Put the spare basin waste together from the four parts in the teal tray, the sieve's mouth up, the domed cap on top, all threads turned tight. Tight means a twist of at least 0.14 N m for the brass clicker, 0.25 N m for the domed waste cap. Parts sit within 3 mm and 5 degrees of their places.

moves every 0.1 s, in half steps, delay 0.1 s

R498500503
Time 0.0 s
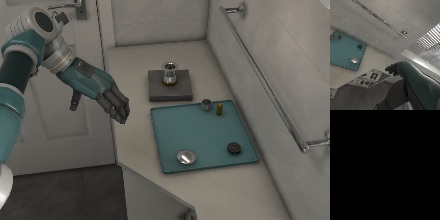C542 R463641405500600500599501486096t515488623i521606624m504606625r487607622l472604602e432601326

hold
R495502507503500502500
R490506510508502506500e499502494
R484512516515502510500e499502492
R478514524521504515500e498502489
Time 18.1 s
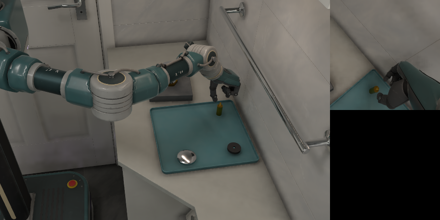C542 R547700487500600501589500545020t515523624i515571625m506543574r490540566l479539560e468639417

R498534503
R498542503t500503500i500498500
R496538502t500505500i500496500
R496524502
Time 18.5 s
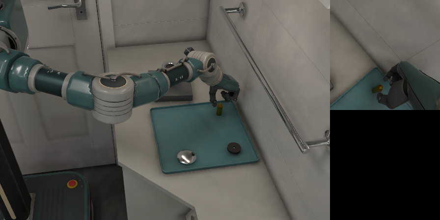C542 R548707488499600501589500545019t515523624i515571625m506543574r490540566l479539560e469642418

R498510503t500503500i500496500
Rt500503499i500497499m500500499r500500499l500500499
Rt500501500i500499500m499500500r500499500
Rt500501500i500498500m499500500r500500499
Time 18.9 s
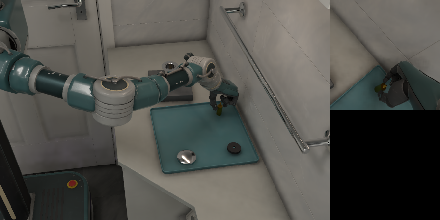C542 R548711488500600501589500545012t515528624i515566625m506543574r490540566l478539560e469644418

Rt501505499i501495499m500500498r500500498l501501498
Rt500503500i500497500m501500500r500501500l501500500
Rt500503501i500498501m500500501r500500501
Rt500499500i500501500
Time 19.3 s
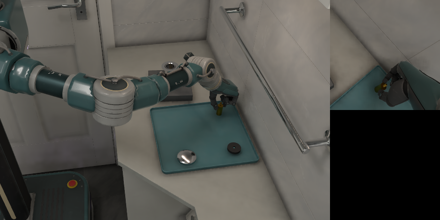C542 R548711488500600501589500545007t516531624i516563625m506543573r490540565l479539558e469644418

R497500500t500504499i500496499m500500499r500500499l500500499
Rt501506498i501494498m500500497r500500497l500500497
hold
Rt500507498i501494498m500500497r500500497l501500497
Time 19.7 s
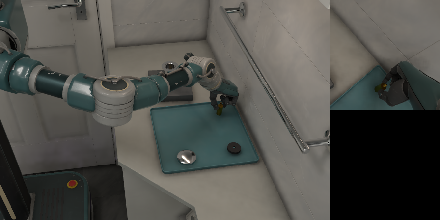C542 R548711488500600501589500545006t515532624i516562625m506543572r490540564l479539557e469644418

Rm500500497r500500497
Rm500500497l501501498
Rm500500497r500500497l500500498
R496492502
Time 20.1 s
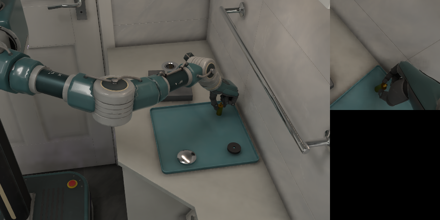C542 R548711488500600501589500545006t515532624i516562624m506544569r490540561l479540554e469644418

R496484502500498500500m500500497r500501497l500500498e502486501
R498468503501484498500e501484498
R494458505500470500500m500500497l500501499e496490492
R477456518500460500500m500501498r499501499l500501499
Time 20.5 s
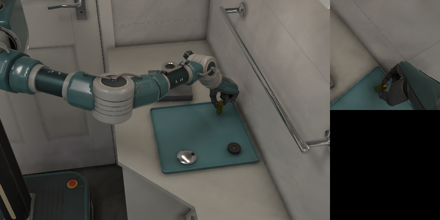C542 R547708488500600501587500549006t515532624i516562625m506544566r491541558l479539552e468642417

R460456533500454500500
R446454545500446500500
R440456550500442500500t501507499m500501499r500501499l500501499
R439458552500438500500
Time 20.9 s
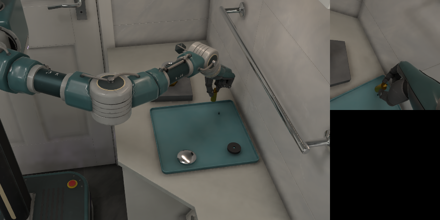C542 R540698494500600501565500576006t515532624i516562625m506544564r490542557l479540551e468641416

R437456554500436500500
R437456554500434500500e513494534
R439456552500434500500
R437460554500434500500
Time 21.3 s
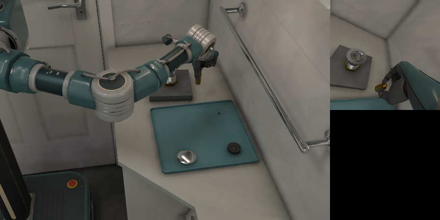C542 R526687506500600501517499599006t515532624i516562625m506545563r490542556l478541551e470640421

R435468554500434500500
R437480554500436500500
R444492548499440502500e510500561
R452500540499446502500
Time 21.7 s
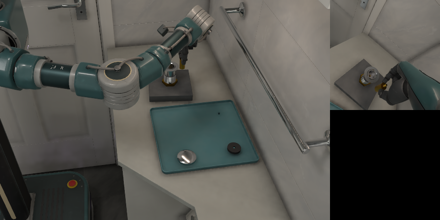C542 R514682516501600501474499597006t515532624i516562625m506545563r490542556l478541551e472640430

R462504532500452500500
R475506521500458500500
R485504514500464500500
R491500506500480500500
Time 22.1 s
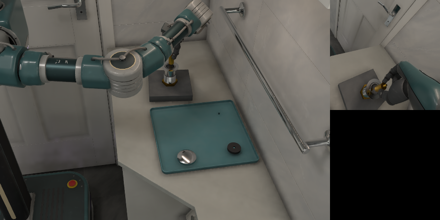C542 R506683523500600501441499580006t515532624i516562625m506545563r490542556l478541551e473641441

R495500504500494500500
hold
hold
hold
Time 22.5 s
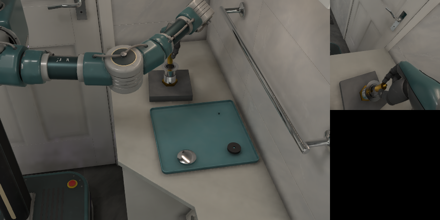C542 R505683524499600502433498574006t515532624i516562625m506545563r490542556l478541551e473641445

R497500500
R498502499
R498506499
R498510499
R497512500
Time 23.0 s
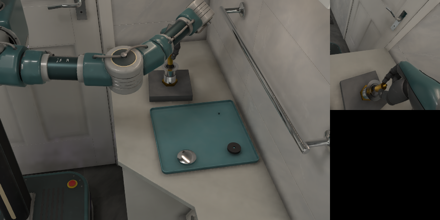C542 R505684523499600502433499575006t515532624i516562625m506545563r490542556l478541551e473642444

R497512500
R497510500
R497510500
R499510502
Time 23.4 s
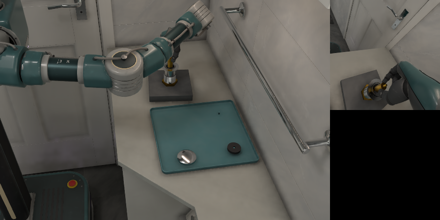C542 R505687523499600501433499575006t515532624i516562625m506545563r490542556l478541551e473643444

R499510502
R496510502
R496510502e500498503
R497510500
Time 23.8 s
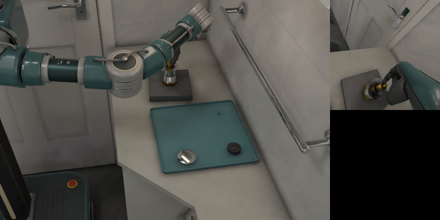C542 R505689523499600501433499575006t515532624i516562625m506545563r490542556l478541551e473644444

R499508502
R497510500
R497510500
R497510500
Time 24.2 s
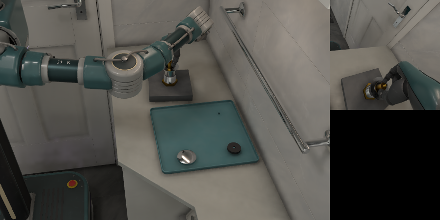C542 R505691523499600501433499575006t515532624i516562625m506545563r490542556l478541551e473645444

hold
hold
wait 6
R497500500498512499500t502508497i501492498r500501500
R497500500497538500500
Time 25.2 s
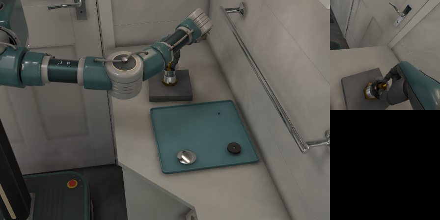C542 R505692523500600501433499575006t515533624i516563625m506545563r490542556l478541551e473645444

R497502500499564502500
R497502500500580500500
R497502500500590500500
R497500500500592500500
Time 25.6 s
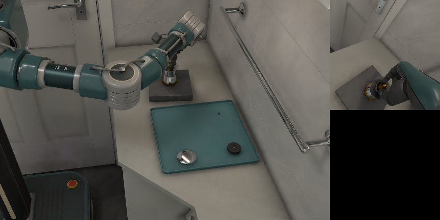C542 R505692523499600500470500595006t515533623i516563625m506545563r490543556l478541551e472646432

R498502499500592500500
R498502499500592500500
R497502500500594500500
R497502500500594500500
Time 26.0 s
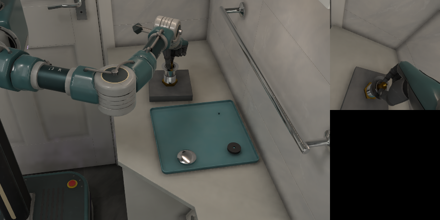C542 R505692523499600500537500593006t516534623i516563625m506545563r490543556l478541551e470639422

R498502499500592500500
R500502500500592500500
R500500500497594500500
R500500500497594500500
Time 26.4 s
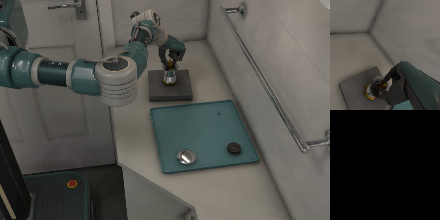C542 R505692523498600502588500548006t516533623i516562625m506545563r490543556l478541551e471636427

R500500500498592499500
R500500500498592499500
R500500500497592500500t500509498
R499500502499592502500
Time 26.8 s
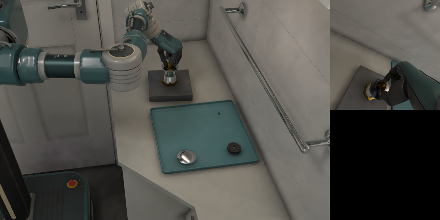C542 R505692523499600503598502480007t516532624i516561624m506545563r490543556l478541551e473637443

R499500502499592502500
R499502502497592500500
R497502500499592502500
R498500499499592502500
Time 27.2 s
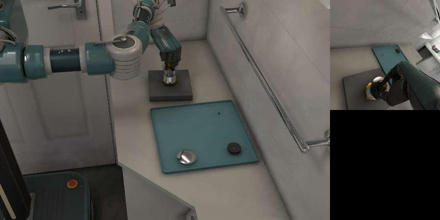C542 R505692523500600503563502422007t514531624i516560624m506545563r490543556l478541551e472642460

R500500500499584502500
R500498500500574500500
R500498500502552501500t504511497
hold
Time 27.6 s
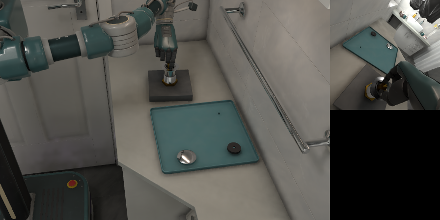C542 R505693523500600502505502400006t513532624i516561624m506545563r490543556l478541551e468633474

hold
R498498499500500500500t504509498
R500498500499502502500t502505499i500497499
R500498500497498500500t499500500i500501500e495492514
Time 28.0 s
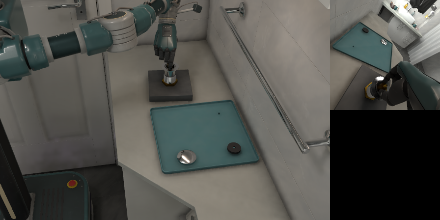C542 R505693523500600502495502400006t514532624i516561624m506545563r490543556l478541551e467632476

R500500497497474500500t500499500e503492492
R500500497499446502500t500498500i500501500e511498464
R500500497502422501500t500498500i500502500
R497500498502406501500t500498500e521502429
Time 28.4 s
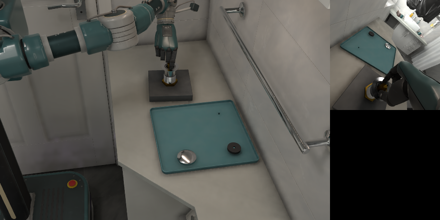C542 R505693523499600500515500401009t513530624i516562625m506545563r490543556l478541551e468631474

R496500499500400500500
R497500500500400500500
R498500499500400500500t499499499
R498500499500400500500e504480412
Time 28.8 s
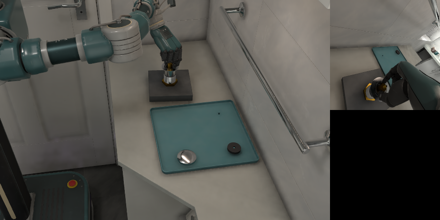C542 R505692523499600500583501444012t514528624i516564625m506545563r490543556l478541551e472628453

R497502500502400501500
R496502502502398501500
R497502500502398501500t500501500e492502411
R499500502502400501500
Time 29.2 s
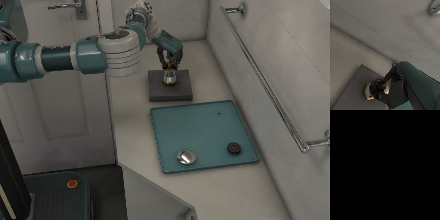C542 R505692523499600500600501507012t513527623i516564625m506545563r490543556l478541551e472627439

R499500502502406501500t500500501
R499500502502414501500e491512454
R499500502502420501500
R499500502502424501500
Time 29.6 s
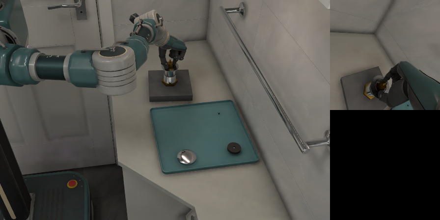C542 R505692523499600499571501571012t514528624i516565625m506545563r490543556l478541551e470628425

R499498502503426502500
R499498504503426502500
R498498503503424500500i500498500
R498498503501418498500e506580536
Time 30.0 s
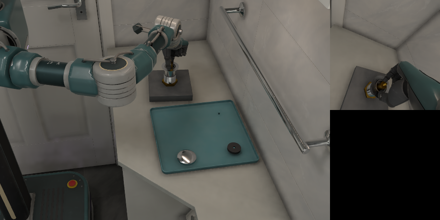C542 R505692523499600500522500598013t514528624i515566625m506545563r490543556l478541551e470635423

R499498502500410500500
R498500499500406500500t501504500i500502500m500498512r500497510l501498509
R499496502501416498500t501503500i500498500m500498511
R496498502500436500500t502507499i501493499m500499507r500499506l500499505
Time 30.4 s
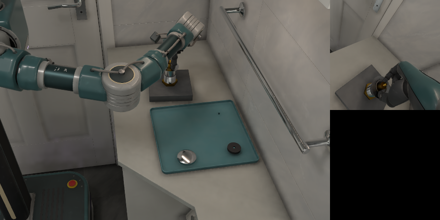C542 R505692523500600501451499587010t514529624i515566625m507543569r490541562l479540555e473647439

R497498500500466500500t501508498i501490498m500500497r500500497l500500498
Rt501508498i501491498m500500497r500500497
Rt500508498i501491498m500500497r500500497l501501498
Rm500500497r500500497l501501498
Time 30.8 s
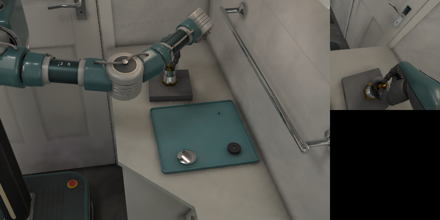C542 R505692523499600501433498574005t515533624i515563625m507543570r490540562l479539556e473647444

R499498502498508499500i501490497l501501498
R499500502498532499500m500500497r500500497l500500498e497496466
R497500500498560499500m500500497r500501497l500500498
R498500499500584500500m500500497l500500498
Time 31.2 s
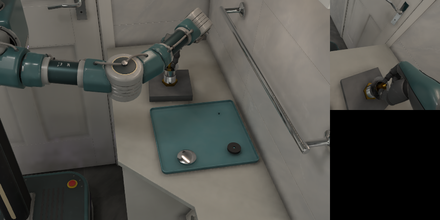C542 R505692523500600500441499581004t515533624i515562625m507543567r490540559l479540554e473647441

R498502499500594500500e488486420
R498502499500592500500m500501498r499501499l500501499
R500502500500586500500
R500502500500582500500
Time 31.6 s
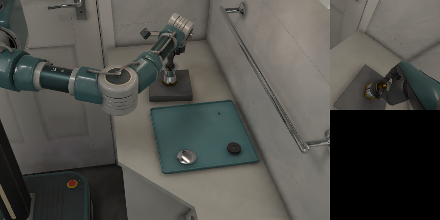C542 R505692523499600500502500600004t515534624i515563625m507543564r490541557l479541552e471643426

R500504500500580500500m500501500r500501499
R500504500498580499500e502486501
R498504499498584499500
R498504499498588499500
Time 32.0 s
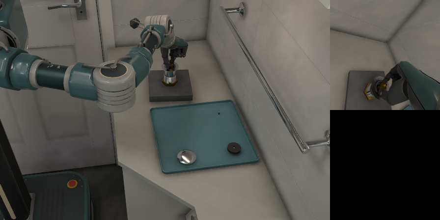C542 R505692523499600500558501582005t515533624i515562625m507545563r490542556l478541551e470637423

R500502500498592499500e511488550
R501502498498598499500
R500502497497602498500
R498502499497602498500e509502595
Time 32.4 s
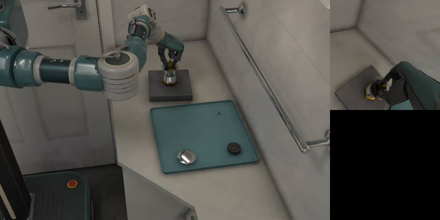C542 R505692523499600501596501527006t515533624i515562625m507545563r490542556l478541551e472636432

R500502500497602500500
R498502499497602500500
R497502500497602500500i501494498
R497500500497602500500
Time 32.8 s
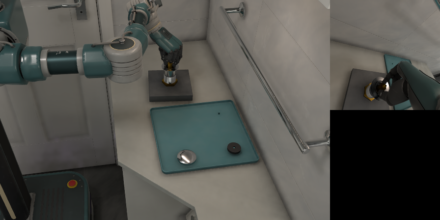C542 R505692523499600501583502444006t514531624i516560625m507545563r490542556l478541551e473639456

R497500500497602500500
R497500500498600499500
R497498500498590499500e476446576
R497498500500574500500t503508498i501495499
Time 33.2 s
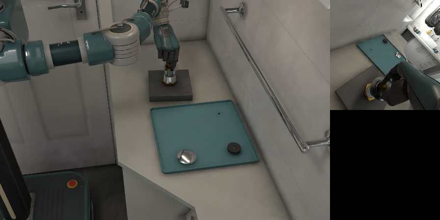C542 R505692523499600501523501403006t513532624i516561624m507545563r490542556l478541551e468633473

R497498500500546500500t501503499i500498499
Rt500499500i500499500
R498498499500482500500t500498500i500501500
R496500499500452500500t500498500i500501500e511496471
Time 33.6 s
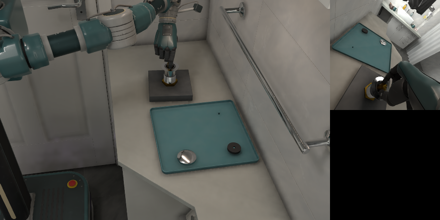C542 R505692523499600501495501400007t513531624i516562625m507545563r490542556l478541551e466631478

R496500499499426502500t500497500i500502500e516500453
R498500499500408500500i500502500
R498500499500400500500t501497500i500502500m500499502r500499502l500499502
R498500499500400500500i500502500m500499506r500499504
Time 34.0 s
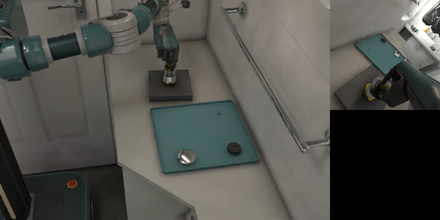C542 R505692524499600500545501411011t513528624i516564625m507545563r490542556l478541551e470629468

R498500499500400500500t502498500i500502500l500498505
R498500499502400501500m499500506r500499506
R497500500502400501500i499501500m499500505
R497500500502400501500m500499503r500499504l501500502
